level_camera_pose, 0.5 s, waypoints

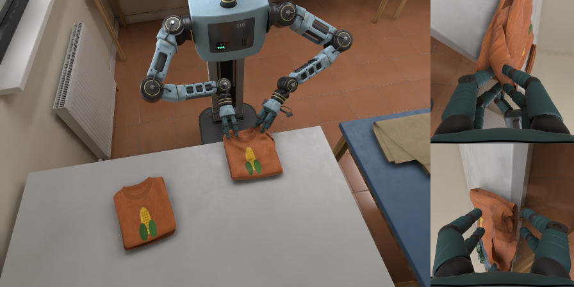R 10 935 625, 15 49 -86, -8 87 48, 64, tips 19 -40 131, 19 40 131, -19 40 131, -19 -40 131. L 135 920 653, -56 47 -68, -30 -88 -36, 0, tips 19 5 132, 19 -11 132, -19 -6 133, -19 8 132. Base. Camera 1753, -5 84 53, 100 6 0
R503734406515549414492587548064t500500500i500500500m500500500r500500500 L534730413444547432470412464000t500500500i500500500m500500500r500500500 B500500500

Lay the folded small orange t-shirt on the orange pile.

R503734404514550415492586550064 Lt500471480i500543467m500542465r500460468
